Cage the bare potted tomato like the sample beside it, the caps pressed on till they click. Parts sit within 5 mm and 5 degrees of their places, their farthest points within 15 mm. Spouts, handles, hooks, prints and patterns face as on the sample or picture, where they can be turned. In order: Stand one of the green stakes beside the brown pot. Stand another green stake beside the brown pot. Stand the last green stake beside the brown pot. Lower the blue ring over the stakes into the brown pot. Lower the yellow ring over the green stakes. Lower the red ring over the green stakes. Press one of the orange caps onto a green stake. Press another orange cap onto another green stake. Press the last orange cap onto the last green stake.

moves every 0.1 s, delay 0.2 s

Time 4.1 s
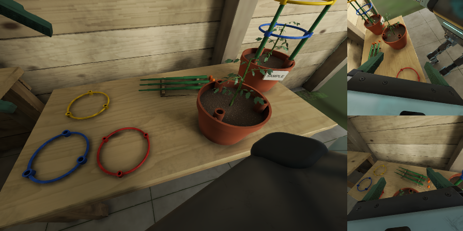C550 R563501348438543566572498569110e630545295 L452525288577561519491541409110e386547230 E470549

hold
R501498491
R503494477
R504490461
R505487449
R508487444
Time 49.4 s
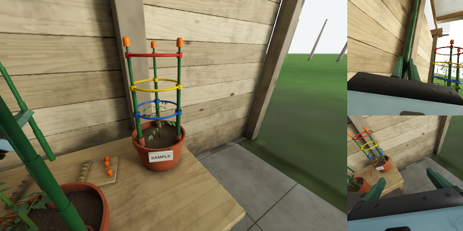C527 R599501239488543590599498514110e645545196 L371548351528442577594500466014e356558238 E506526

B452537501
B451537501
B452537501
B453536501
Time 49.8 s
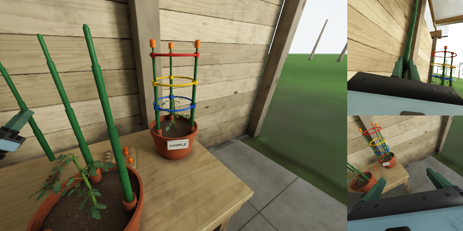C527 R599500239488543590599498514110e645545197 L371548351528442577594500466014e356558238 E506526

B455534500
B458532500
B461530501
B466526501
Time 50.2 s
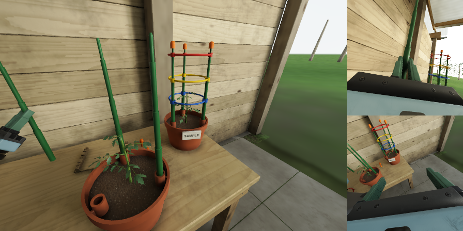C527 R599500239488543590599498514110e645545196 L371548352528442577594500466014e356558238 E506526

B470523500
B475519500
B481515501
B487510501
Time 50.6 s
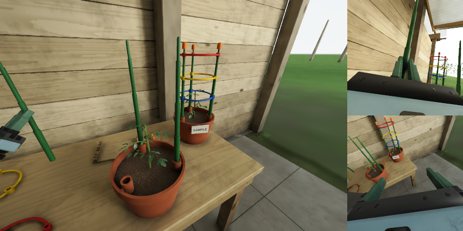C527 R599500239489543590599498514110e644545196 L371548351528442577594500466014e355558237 E506526

B493505500
hold
hold
hold
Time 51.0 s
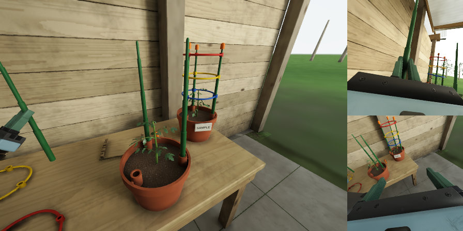C527 R599500239489543590599498514110e643545194 L371548352528442577594500466014e354558236 E506526

hold
hold
hold
hold
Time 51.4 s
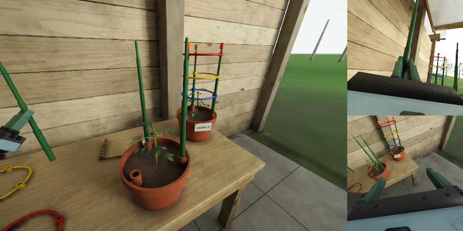C527 R599500239488543590599498514110e643545194 L371548352528442577594500466014e354558236 E506526

L515495496500503500500
L532490491500507500500
L547485486501510500500
L556483484501512500500
L560482483500512500500
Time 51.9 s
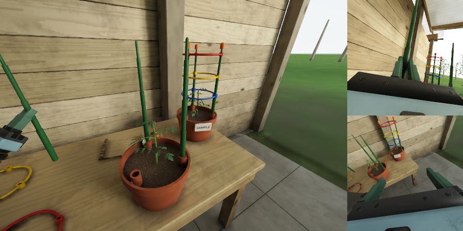C527 R599500239488543590599498514110e643545194 L378546350531442575592500462014e354557235 E506526

L560482482500513501500
L559482480501514501500
L559481479501514501500
L559481479500513501500
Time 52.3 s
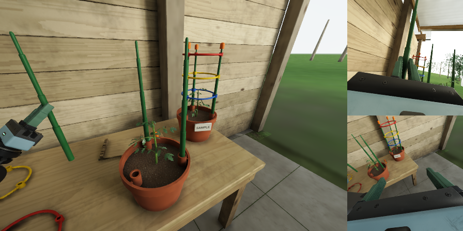C527 R599500239488543590599498514110e643545194 L403539343544442568584501446014e353556234 E506526

L560481479500513501500
L559482480500514500500
L559483480500514500500e508502525
L559485481500513500500e511504529
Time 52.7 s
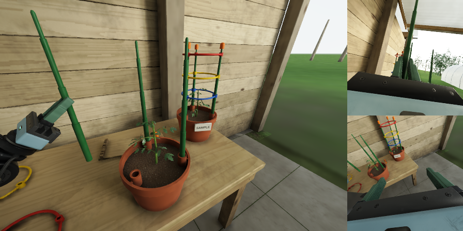C527 R599500239488543590599498514110e643545194 L429531334558442558572502430014e354557238 E506526

L559486481500512500500e514508532
L553493483500511499500e515507532
L544498486500509499500e516507529
L530505490500506500500
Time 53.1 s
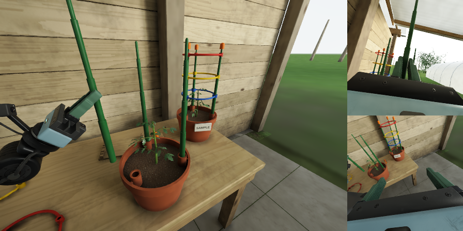C527 R599501239489543590599498514110e643545194 L455524326568442546556501417014e359560251 E506526

L516510495500504500500
L507509497
L503505499
hold
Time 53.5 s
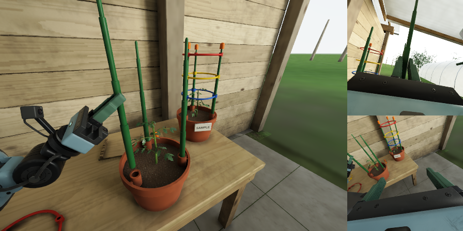C527 R599501239488543590599498514110e643545194 L469526322572442538548501412014e364563260 E506526

L501500500
L500500500
hold
L500501500
L500505500
L500509500499500500500
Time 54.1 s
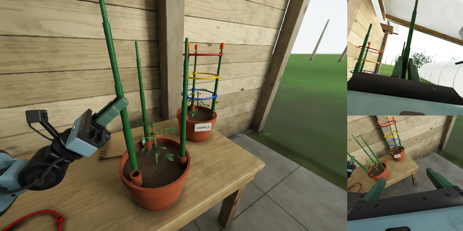C527 R599501239488543590599498514110e643545194 L470527321572442538547501412014e365564260 E506526

L499512500
L500514500
L500516500
L500519500
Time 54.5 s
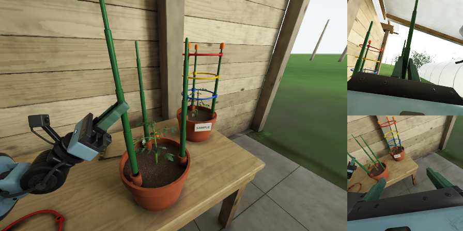C527 R599501239488543590599498514110e643545194 L470531321572442539547500412014e365565260 E506526

L500523500
L501528501
L501528502
L500524502498501502500
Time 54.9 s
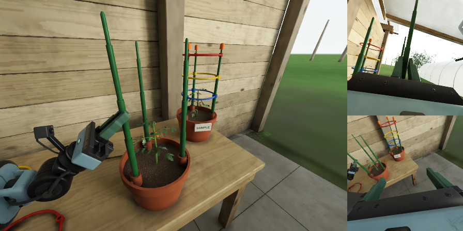C527 R599501239488542590599498514110e643545195 L470537321572441538548501412014e365567260 E506526

L499520501
L499517501498500502500
L499517501
L500518502497499504500
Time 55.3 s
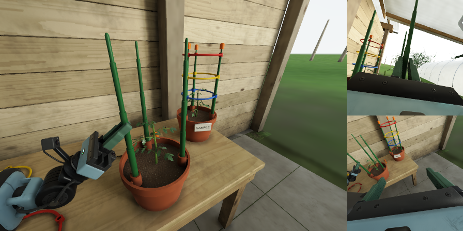C527 R599501239488543590599498514110e643545195 L469544321572441537547501412014e365570260 E506526

L500519502
hold
hold
L500513503497500503500e499497499
L500508503497500502500
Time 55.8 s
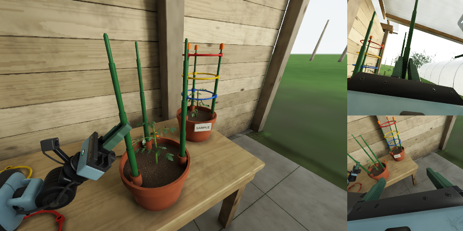C527 R599501239488542590599498514110e643545195 L469544321572441537547502412014e365570260 E506526

L500505503
L500502502499500501500
L500500501
L500498501
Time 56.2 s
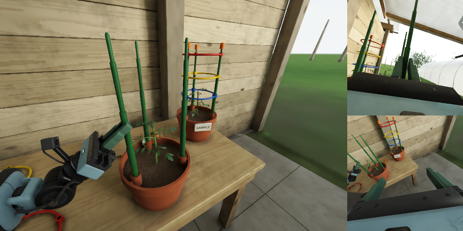C527 R599500239488543590599498514110e643545194 L470544321572442538547501412014e365569260 E506526

hold
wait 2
E509499
E532494
E563489
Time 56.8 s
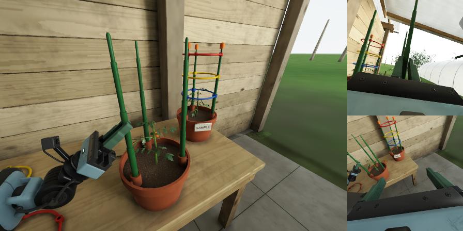C527 R599500239489543590599498514110e643545194 L470544321572442538547501412014e365569260 E506526

E585485
E588484
E569488
hold
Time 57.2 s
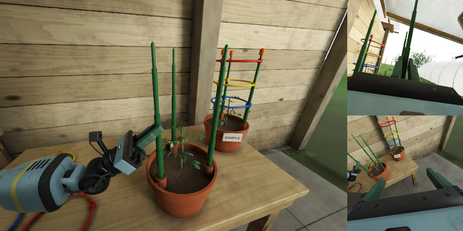C524 R599501212512543590599498487110e629546158 L495545326579442518523501403014e378570293 E521524

hold
hold
hold
hold
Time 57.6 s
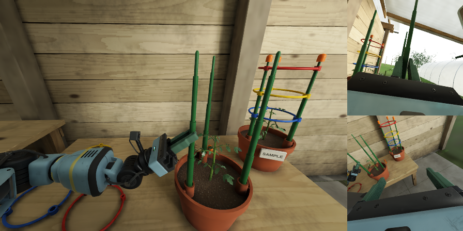C522 R594502194529543586595498469110e614547135 L513545325581442503504501400014e392571314 E531522

hold
hold
L500499499500500500526
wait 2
L501501500
L501501501500500501500
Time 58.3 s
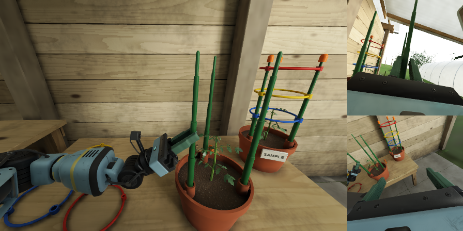C522 R594502194529543586595498469110e614547135 L513545325581441503504501400028e393571315 E532522

hold
L495504501
L486510501499499500500
L477517506496496501500
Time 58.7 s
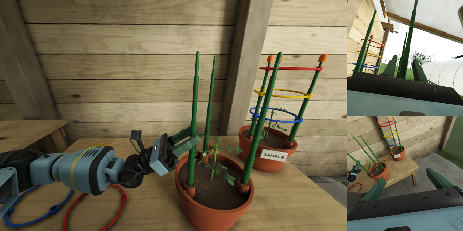C522 R594502194529543586595498469110e614547135 L514545325582442503504501400040e393570315 E532522

L470522514491491503500
L467525522487487504496
L468525529483483505500
L471524533481481506500
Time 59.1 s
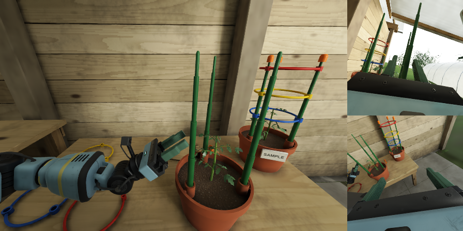C522 R594502194529543586595498469110e614547135 L505551328582444512511494401040e384569309 E532522

L473523534480480506500
L474522534480479505500
L474524533480479506500
L473526533480480506500
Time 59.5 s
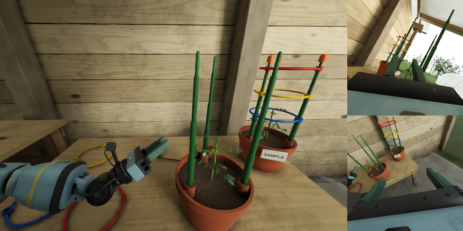C522 R594502194529543586595498469110e614547135 L491562341578459548538470412036e375565302 E532522

L470527532480480506500
L466529530480479506500
L463532527481479506500
L458535526481479507500
